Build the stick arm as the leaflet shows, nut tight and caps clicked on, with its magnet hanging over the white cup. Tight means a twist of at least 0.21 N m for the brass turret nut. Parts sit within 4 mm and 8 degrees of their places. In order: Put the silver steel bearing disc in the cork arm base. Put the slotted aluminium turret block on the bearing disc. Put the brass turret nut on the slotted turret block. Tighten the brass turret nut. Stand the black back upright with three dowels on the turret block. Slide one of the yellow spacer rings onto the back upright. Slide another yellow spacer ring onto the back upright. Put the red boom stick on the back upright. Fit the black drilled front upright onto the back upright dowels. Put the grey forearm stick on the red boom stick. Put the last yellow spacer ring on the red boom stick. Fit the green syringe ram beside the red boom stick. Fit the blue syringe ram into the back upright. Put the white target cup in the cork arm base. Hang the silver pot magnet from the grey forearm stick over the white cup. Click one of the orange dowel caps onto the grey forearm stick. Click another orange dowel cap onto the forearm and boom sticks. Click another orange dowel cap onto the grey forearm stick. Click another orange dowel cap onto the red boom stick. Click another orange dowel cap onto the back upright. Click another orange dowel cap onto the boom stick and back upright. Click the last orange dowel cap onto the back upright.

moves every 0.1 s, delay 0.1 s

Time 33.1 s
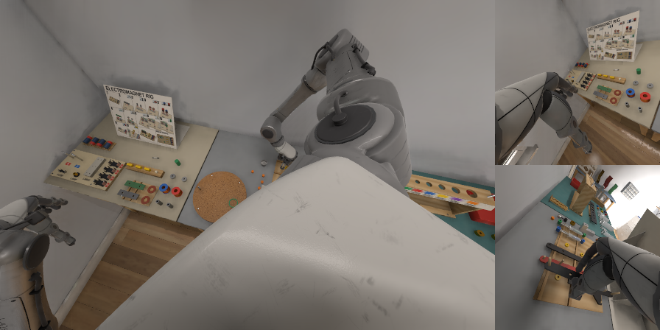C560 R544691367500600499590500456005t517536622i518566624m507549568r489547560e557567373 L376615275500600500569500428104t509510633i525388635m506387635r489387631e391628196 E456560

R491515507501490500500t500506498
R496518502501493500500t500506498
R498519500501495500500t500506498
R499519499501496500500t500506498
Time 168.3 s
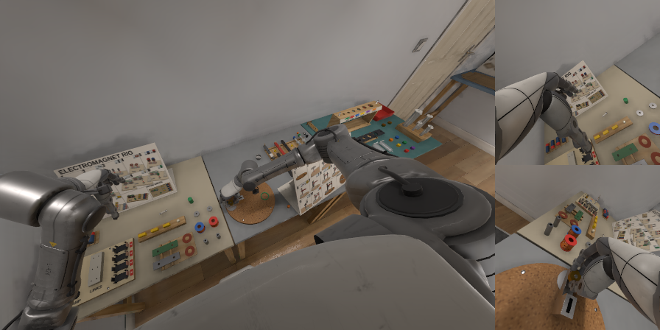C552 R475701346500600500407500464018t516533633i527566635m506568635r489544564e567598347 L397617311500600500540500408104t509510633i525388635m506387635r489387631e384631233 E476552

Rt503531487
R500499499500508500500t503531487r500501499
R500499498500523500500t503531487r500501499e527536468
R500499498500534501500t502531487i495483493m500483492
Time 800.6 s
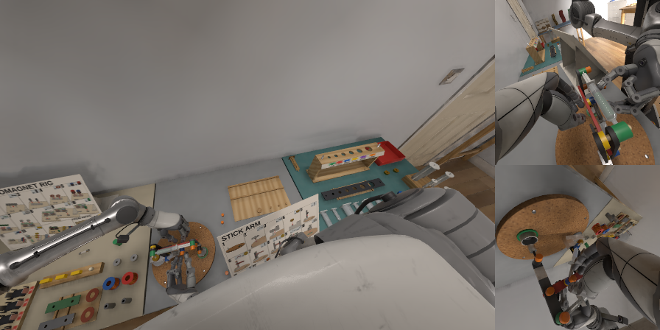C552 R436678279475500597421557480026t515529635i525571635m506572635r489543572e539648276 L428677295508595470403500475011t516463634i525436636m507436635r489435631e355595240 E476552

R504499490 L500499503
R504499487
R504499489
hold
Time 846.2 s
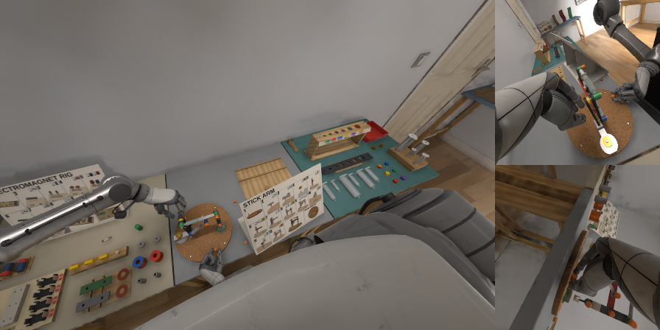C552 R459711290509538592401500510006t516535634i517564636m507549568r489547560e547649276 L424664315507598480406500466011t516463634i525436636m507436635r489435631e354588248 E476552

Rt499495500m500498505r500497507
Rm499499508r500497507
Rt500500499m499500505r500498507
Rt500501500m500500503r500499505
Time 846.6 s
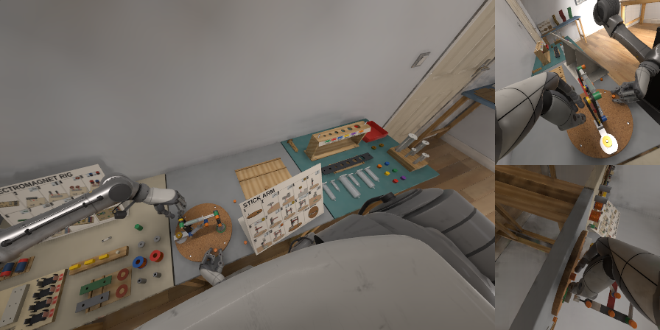C552 R459711290509538592401500510013t515530634i516571636m507547574r489544567e547649276 L424664315507598480406500466011t516463634i525436636m507436635r489435631e354588248 E476552

Rm500500502
R501496500m500500502
R502492500m500500502
R502490500m500500502
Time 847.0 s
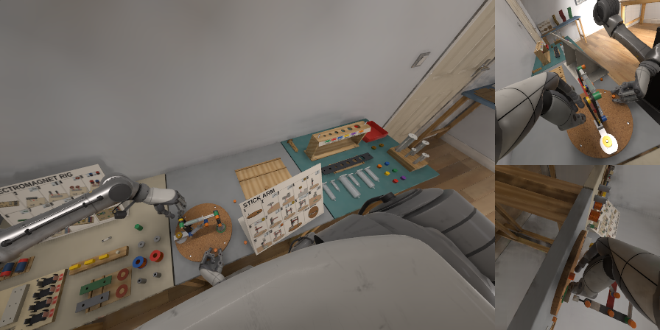C552 R460709290509538592400500510013t515530634i516572636m507547577r489543571e548649277 L424664315507598480406500466011t516463634i525436636m507436635r489435631e354588248 E476552

R501490500499500501500m500500502
R501492500493503501500m500500502
R500494501487505502500m500501502
R500494501484506503500
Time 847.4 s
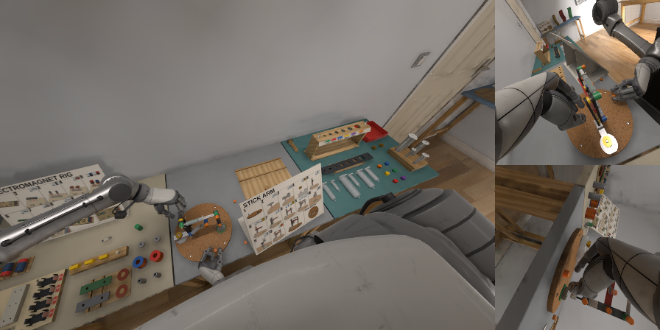C552 R460706290511545589401500513012t515531634i516572636m507546579r489543571e550649277 L424664315507598480406500466011t516463634i525436636m507436635r489435631e354588248 E476552

R501494502483506503500e508499504
R501495502483506503500e508499504
R500495502483506504500e508500502
R501495502483506504500e509500501
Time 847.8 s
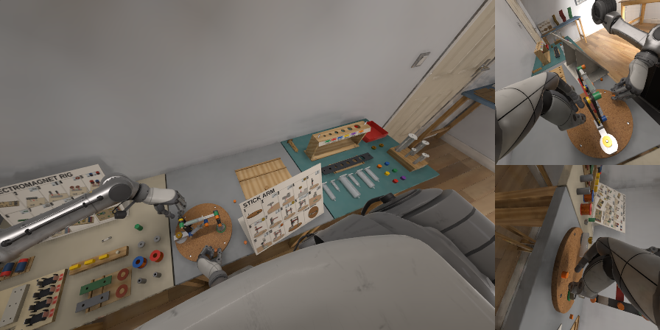C552 R459705291516568571403500523013t515531634i516572636m507547580r489543571e555648278 L424664315507598480406500466011t516463634i525436636m507436635r489435631e354588248 E476552

R501495503483506505500e509499502
R501495503483506505500e509499502
R502495503484506505500e509499502
R502495503484507506500e509498502
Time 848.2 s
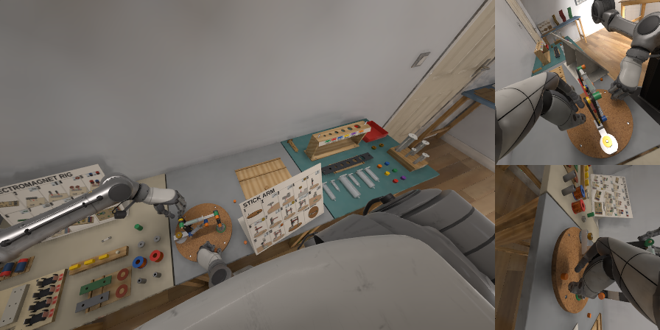C552 R459704291517583553405500530013t515531634i516572636m507547580r489543571e558648279 L424664315507598480406500466011t516463634i525436636m507436635r489435631e354588248 E476552

R501496503484507506500
R502496503484506507500
R503497503484506507500
R503497503484506507500
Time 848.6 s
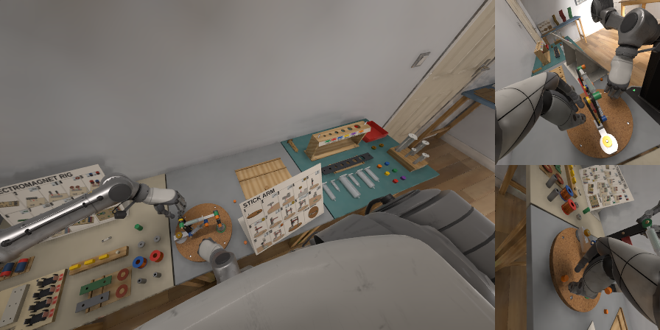C552 R460703292511596526409500541013t515531634i516572636m507547580r489543571e564647279 L424664315507598480406500466011t516463634i525436636m507436635r489435631e354588248 E476552

R502497503484506508500
R502497503484506508500
R503497503486506508500
R503498501491504505500
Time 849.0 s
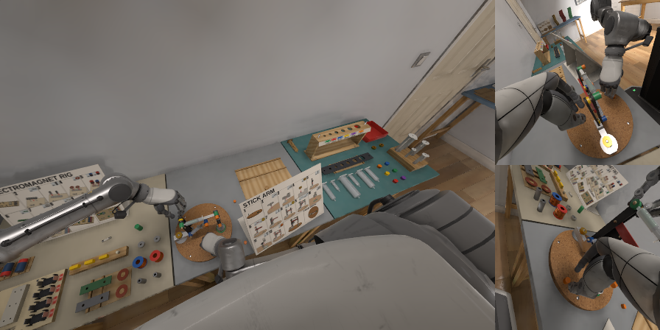C552 R460703292503600505412500548013t515531634i516572636m507547580r489543571e567646280 L424664315507598480406500466011t516463634i525436636m507436635r489435631e354588247 E476552

hold
hold
R510491493505504497500i500499500e502502490
R521482486509509493500e505503476
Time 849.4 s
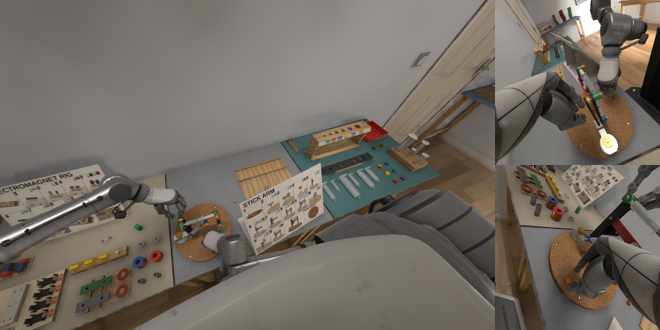C552 R460702292501600501414500550013t515531634i516572636m507547580r489543571e570646280 L424664315507598480406500466011t516463634i525436636m507436635r489435631e354588247 E476552

R529478485511512492500e506503470
R531479488511512491500
R528487499511512490500
R523498509510513489500
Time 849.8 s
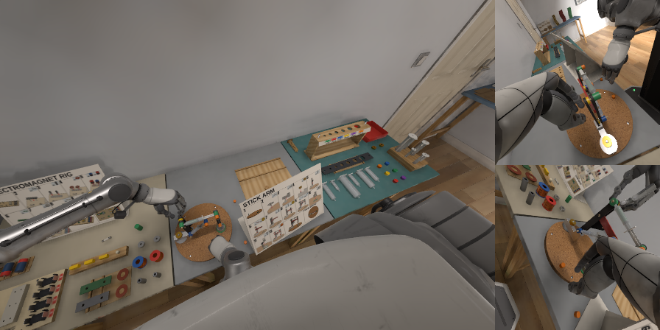C552 R474693288515598516425501566012t515531634i516571636m507547580r489543571e573647267 L424663315507598480406500466011t516463634i525436636m507436635r489435631e354588248 E476552

R517507512510514488500
R513512511510513488500
R512516509510513489500
R512518508510513490500e480503494
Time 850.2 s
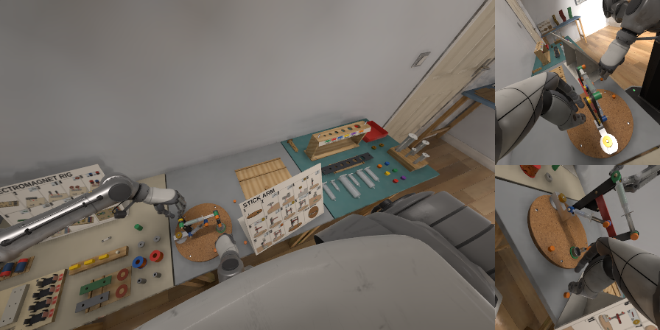C552 R481698293534591524439502579012t515531634i516571636m507547580r489543571e566648261 L424664315507598480406500466011t516463634i525436636m507436635r489435631e354588248 E476552

R517520510509512490500
R522520514508511491500
R524518514505507495500
R521513511
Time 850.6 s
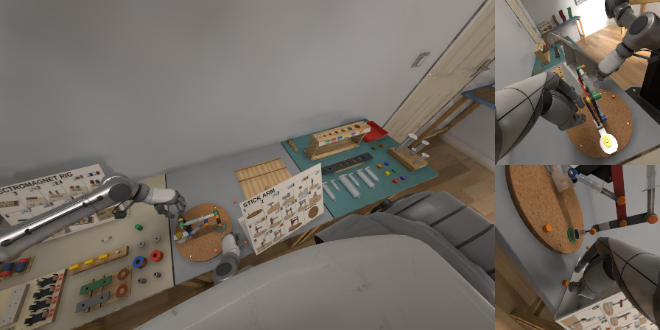C552 R490706299549583527452500588012t515531634i516571636m507547580r489543571e563649260 L424664315507598480406500466011t516463634i525436636m507436635r489435631e355588248 E476552

R514506506
hold
hold
R500500499
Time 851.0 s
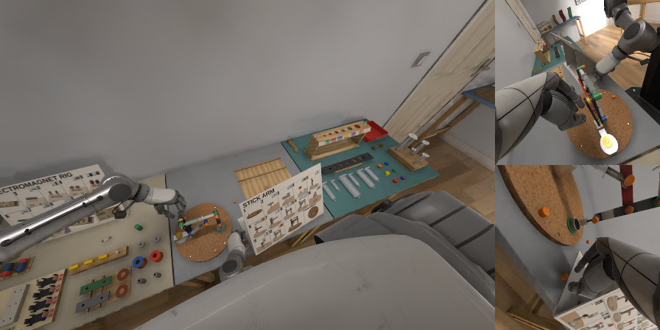C552 R493708300549583527452500588012t515531634i516571636m507547580r489543571e566648261 L424664315507598480406500466011t516463634i525436636m507436635r489435631e354588248 E476552

hold
hold
hold
R501504500
R501509500500500499500
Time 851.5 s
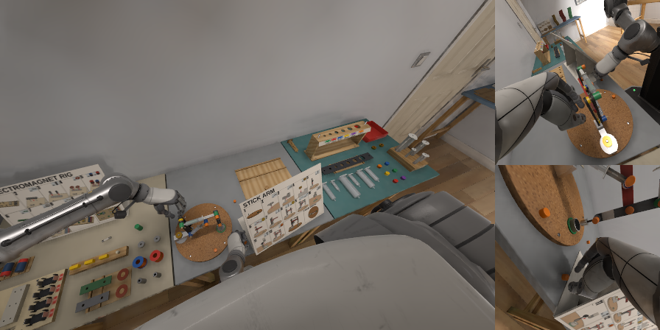C552 R493708300549583527452500588012t515531634i516571636m507547580r489543571e566648261 L424664315507598480406500466011t516463634i525436636m507436635r489435631e354588248 E476552

R501510499
R501509499
R501507499
R501505500
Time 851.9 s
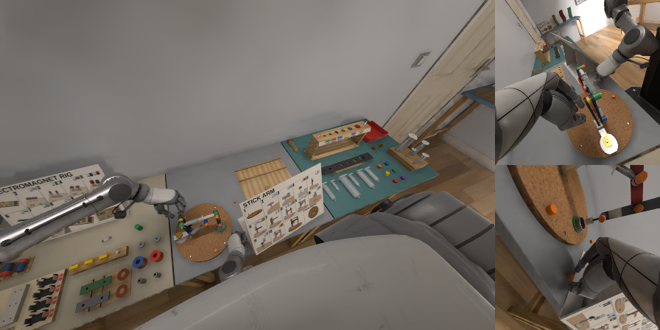C552 R493712300550582527452500588012t515531634i516571636m507547580r489543571e565649261 L424664315507598480406500466011t516463634i525436636m507436635r489435631e354588248 E476552

R502503500
hold
R501500499
Rt500502500i500497500
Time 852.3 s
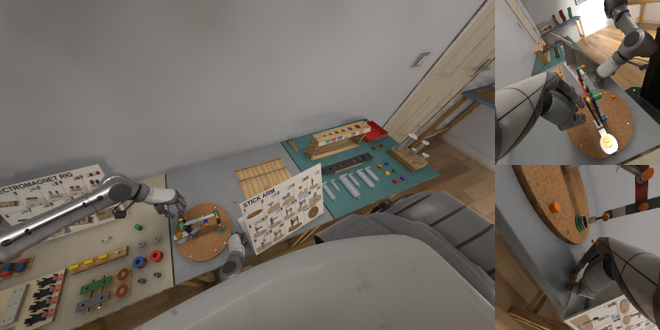C552 R493713300550583527452500588012t515531634i516571636m507547580r489543571e565649261 L424664315507598480406500466011t516463634i525436636m507436635r489435631e354588248 E476552

Rt501506500i501494500
Ri501493500
Rt501505500i501492500
Rt501505500i501492499
Rt501505500i501491499
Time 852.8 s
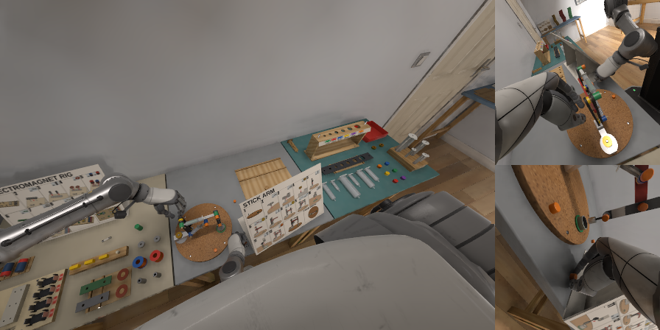C552 R493713300549583527452500588004t516536635i516566637m507547580r489543571e564649261 L424664315507598480406500466011t516463634i525436636m507436635r489435631e354588248 E476552

Rt500502499i501494498
Rt501506498i502490497m500500498r500501499
R502500499t501509497i502488496m500500496r500500497
R502499499t501510497
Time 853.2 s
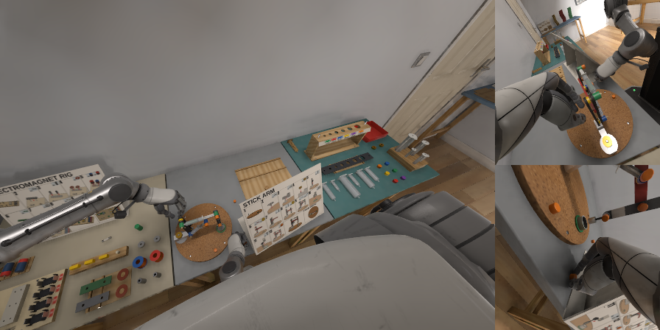C552 R493713300549583527452500588003t516536635i517564636m507547580r489543571e564649261 L424664315507598480406500466011t516463634i525436636m507436635r489435631e354588248 E476552

Rt501511497m500500497r500500497e500500505
R501497500t501507498i501493498m500500497r500500497
R501496501t501505499i501495499m500500497r500500497
Rm500500497r500501498
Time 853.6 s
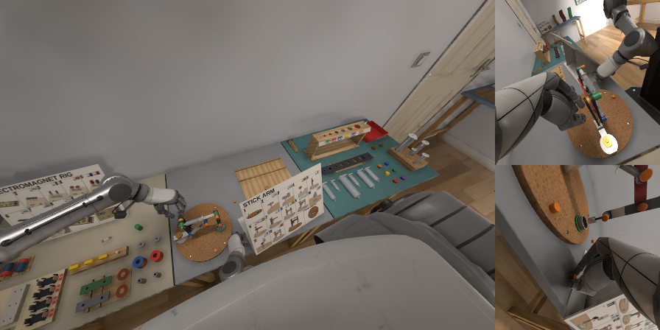C552 R493713300549583527452500588003t516537635i517563636m507548576r489543567e565649262 L424664315507598480406500466011t516463634i525436636m507436635r489435631e354588248 E476552

Rt501506498i501494498
R501499499
hold
R500499499
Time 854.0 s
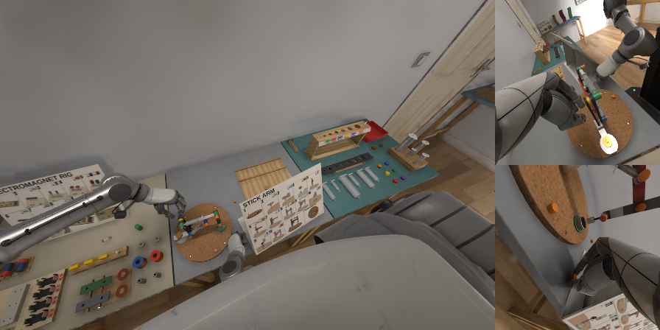C552 R493712300550583527452500588003t516536634i517563636m507548573r489544565e565648262 L424664315507598480406500466011t516463634i525436636m507436635r489435631e354588248 E476552

R496500497
R491500494500499500500
R488499493
R488499492
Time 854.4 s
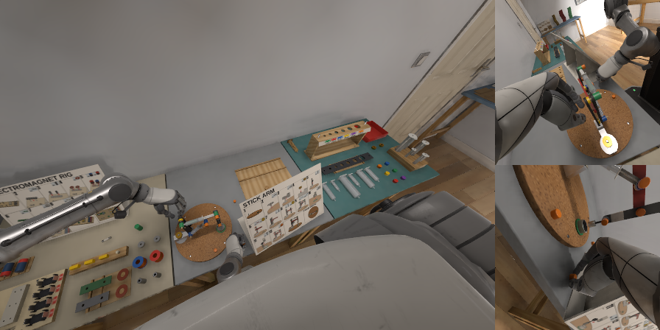C552 R490712299550583527452500588003t516536634i517563636m507548573r489544565e563649261 L424664315507598480406500466011t516463634i525436636m507436635r489435631e354588248 E476552

R489499492500499501500
R489500493
R489500493500499500500
R489499493500498500500
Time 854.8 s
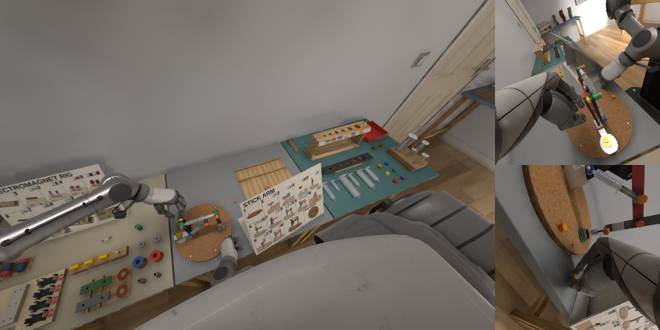C552 R485712296549583528451500587003t516536634i517563636m507548573r489544565e558649259 L424664315507598480406500466011t516463634i525436636m507436635r489435631e354588248 E476552

R491500494
R494501496
R497502497
R500503499
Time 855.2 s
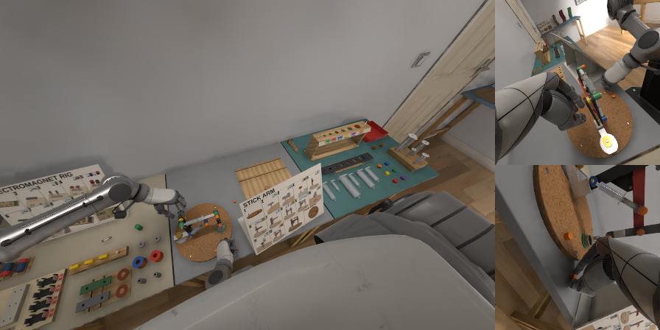C552 R481713294549583529449500586003t516536634i517563636m507548573r489544565e554650258 L424664315507598480406500466011t516463634i525436636m507436635r489435631e354588248 E476552

R501502500
Rt501505499i500496499m500500501
Rt500502500i500499500m500500501
Rt500500499i500501500m500500499
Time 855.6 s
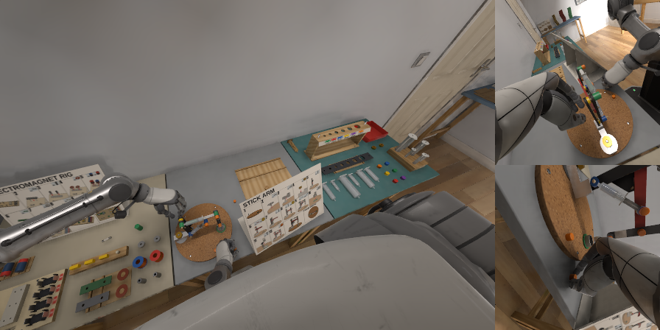C552 R481713294548583529449500586003t516536634i517563636m507548573r489544565e554650258 L424664315507598480406500466011t516463634i525436636m507436635r489435631e354588248 E476552

Rt500500499m500500499
Rt500500499i500502500
Rt500499500i500502500
Rt500498500i500505500
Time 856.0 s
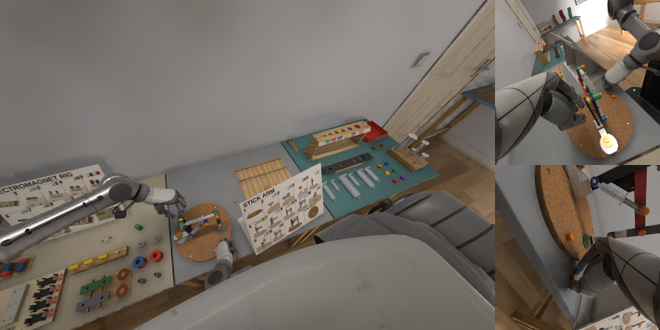C552 R481713294548583529449500586005t516534634i517563636m507548573r489544565e554650258 L424664315507598480406500466011t516463634i525436636m507436635r489435631e354588248 E476552

Rt499494500i499510500m500500502r500500502
Rt499495500i499511500m500499504r500499504
Rt500498500i499509500m500498504r500499505
R501499500t500501500m500499504
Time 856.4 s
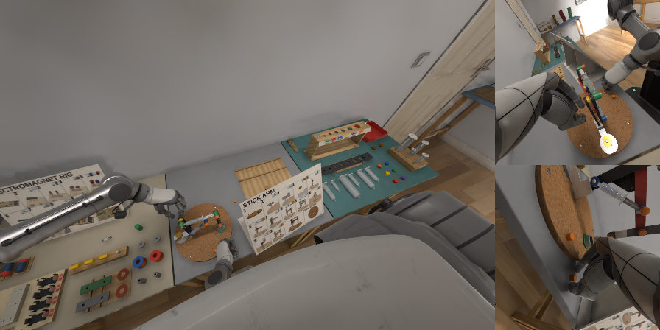C552 R481713294548583529449500586014t515529634i516572635m507547575r489544568e554650258 L424664315507598480406500466011t516463634i525436636m507436635r489435631e354588248 E476552

R501494500r500500503
R501489499499499501500i500498500m499500502
R498482499497497503500i500496500m499501502e507500505
R494477499495495505500i500496500e509500508
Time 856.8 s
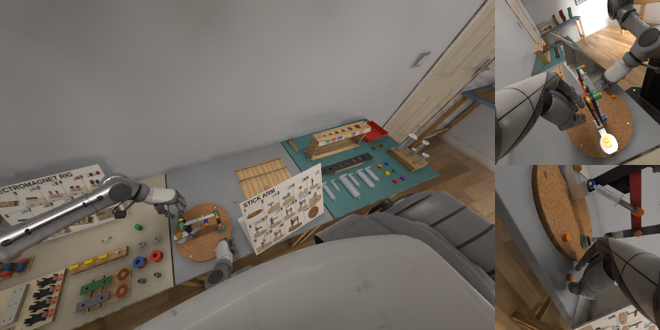C552 R481710294547584528448500586014t515530634i516574635m507546578r489543571e555650258 L424664315507598480406500466011t516463634i525436636m507436635r489435631e354588248 E476552

R490480499493492506500i500497500
R488486499492490508500
R487491498491489509500
R486495498490488510500
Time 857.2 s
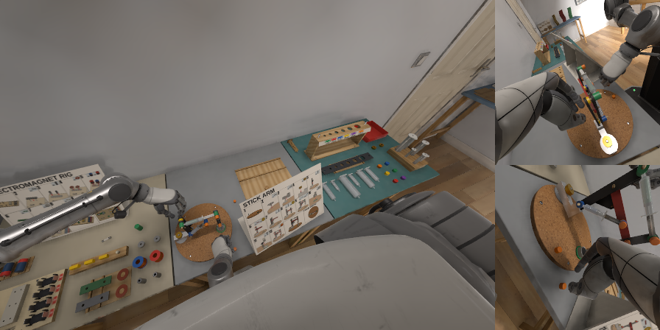C552 R475703293535591524438503578013t515530634i516571635m506547580r489543571e560649262 L424664315507598480406500466011t516463634i525436636m507436635r489435631e354588248 E476552

R485498499490488511500
R485499499489488511500
R485498499489487511500
R485498499489487511500e511495526
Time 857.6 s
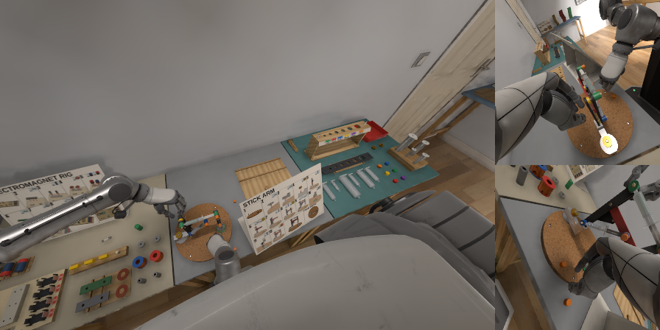C552 R466702292515598513422504563013t515530634i516571635m506547580r489543571e566648270 L424664315507598480406500466011t516463634i525436636m507436635r489435631e354588248 E476552

R485499500489487511500e510494529
R486499500489489511500e508494527
R492499500493493507500
hold
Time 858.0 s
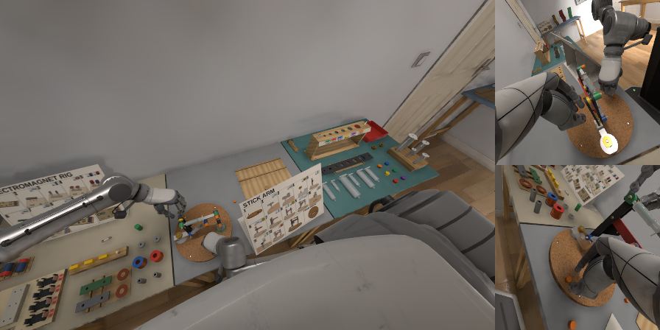C552 R460702291501600501413501550013t515530634i516571635m506547580r489543571e569646279 L424664315507598480406500466011t516463634i525436636m507436635r489435631e354588247 E476552

hold
hold
hold
hold
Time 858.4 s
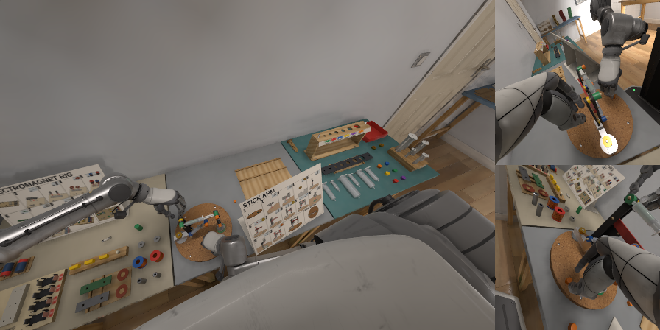C552 R460702291501600500413500549013t515530634i516571635m506547580r489543571e569646280 L424664315507598480406500466011t516463634i525436636m507436635r489435631e354588248 E476552

R500500500
R500500500
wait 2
Rt500499500i500502500m500500501
Rt498491502i500512502m500501510
Rt496476502i502525502m499515537
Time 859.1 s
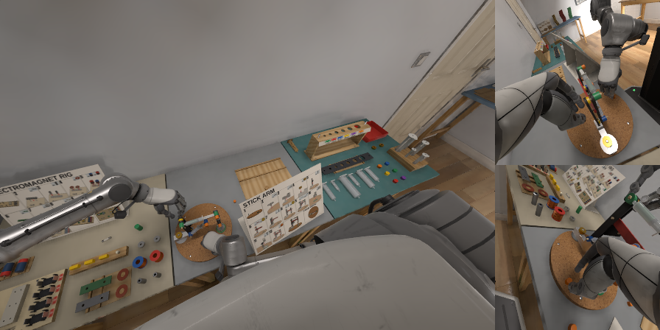C552 R459703291501600500413500549014t515530634i517572635m507547580r489543571e569646280 L424664315507598480406500466011t516463634i525436636m507436635r489435631e354588247 E476552

Rt495467500i506534500m499539551
Rt495470497i506526498m499560541
Rt497481497i507517497m501552519
Rt499491498m501527503
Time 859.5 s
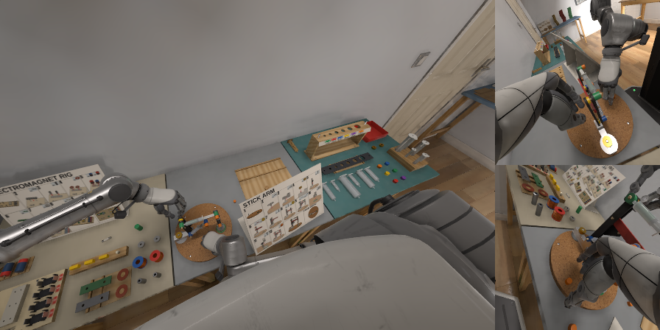C552 R459703291501600500413500549079t510499635i521606637m505582632r489543571e569646280 L424664315507598480406500466011t516463634i525436636m507436635r489435631e354588247 E476552

Rm501511500
Rm501504500
R502500500t501504501i500496501m501496500
R503500500500500501500t501507501i500492501m500490500
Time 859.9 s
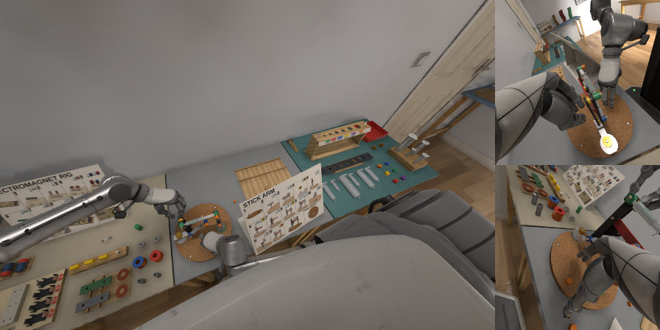C552 R459703291501600500413500549104t509490633i525613635m506612635r489543571e569646280 L424664315507598480406500466011t516463634i525436636m507436635r489435631e354588247 E476552

R503499499t502510500i500490500m500488500
R502499499t502510500i500490500m500489500
Rt502509500i500490500m500490500
Rt502509500i500490500m500489500
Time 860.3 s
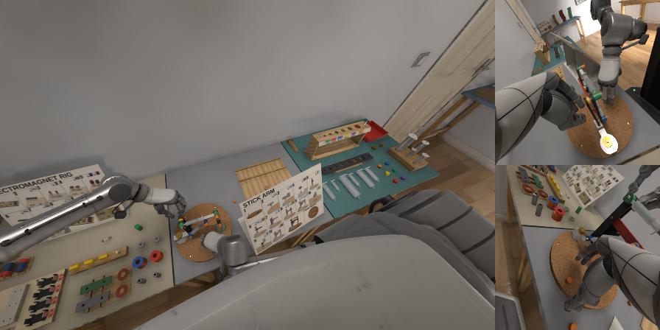C552 R460703291500600500413500549084t510501634i525601636m507600635r489543571e570646280 L424664315507598480406500466011t516463634i525436636m507436635r489435631e354588247 E476552

Rt502510500i500489500m500489500
Rt502510500i500490500m500489500
Rt502510500i500490500m500489500
Rt502510500i500490500m500489500
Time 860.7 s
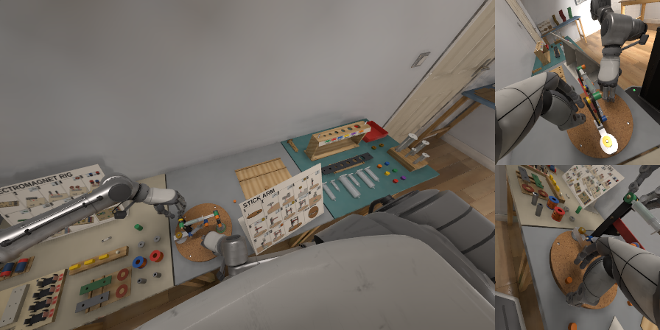C552 R460703291500600500413500549056t513514634i525587636m507584635r489543571e570646280 L424664315507598480406500466011t516463634i525436636m507436635r489435631e354588247 E476552

Rt502510500i500489500m500489500
R501499499t502509500i500489500m500490500
Rt501509500i500494500m500495500
Rt501508501i500494500m500496500
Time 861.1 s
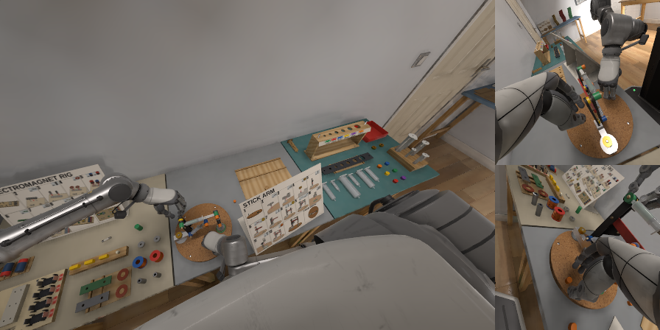C552 R460703291500600500413500549031t514525634i525573636m507571635r489543571e570646280 L424664315507598480406500466011t516463634i525436636m507436635r489435631e354588247 E476552

R501499500t500501499i500497499m500498499
Rt500505499i500493499m500495499r500500497
R501500500t500502500i500499500m500499500r500499500
R501506500t500502500r500500501
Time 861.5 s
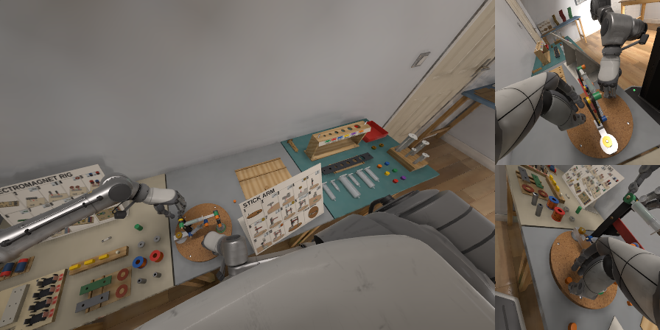C552 R460702291500600500413500549020t515531634i525567635m507567635r489544570e570646280 L424664315507598480406500466011t516463634i525436636m507436635r489435631e354588247 E476552

R501512500t500506499i500498499m500499499r500500499
R501513500t500501500i500501500m500501500r500501501
R501511499t500499500i500501500
R501508499m500502501
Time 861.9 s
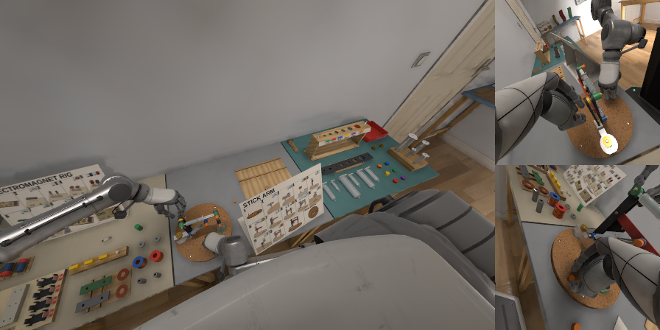C552 R460707292500600500413500549015t516535633i525567635m507567634r489543570e569646279 L424664315507598480406500466011t516463634i525436636m507436635r489435631e354588247 E476552

R501507499
R501504500
hold
hold
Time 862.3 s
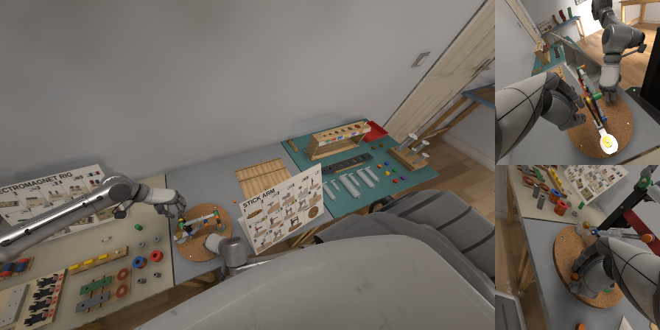C552 R460710292500600500413500549020t516532634i525569635m507568635r489544572e569646278 L424664315507598480406500466011t516463634i525436636m507436635r489435631e354588247 E476552

R501500499i500499500m500498500
Rt500503500i500496500m500495500
hold
Rt500503501i500495500m500495500
Rt500503501i500495500m500495500
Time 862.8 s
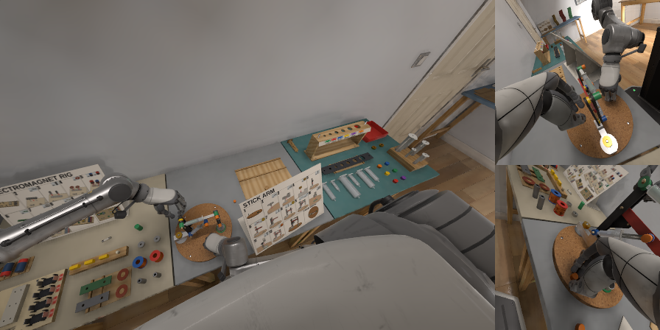C552 R460710292500600500413500549014t516535634i525566635m507564635r489544572e569646278 L424664315507598480406500466011t516463634i525436636m507436635r489435631e354588247 E476552

Rt501503500i500495500m500495500
Rt501505500i500495500m500495500
Rt500503499i500499499m500499499
R501500500t501507498i499498499m500498499r500500498
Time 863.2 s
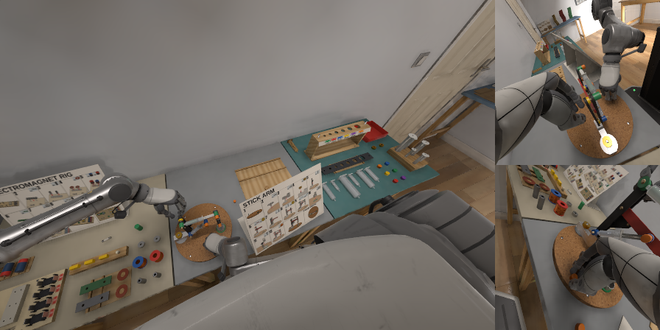C552 R460710292500600500413500549008t516536635i526561636m507559636r489544572e569646278 L424664315507598480406500466011t516463634i525436636m507436635r489435631e354588248 E476552

Rt501511496i499496498m500497497r500500497
Rt501511497m500496498r500500497
R500499500t501510497i499494498m500495498r500500497
R500498499t501510497r500500497
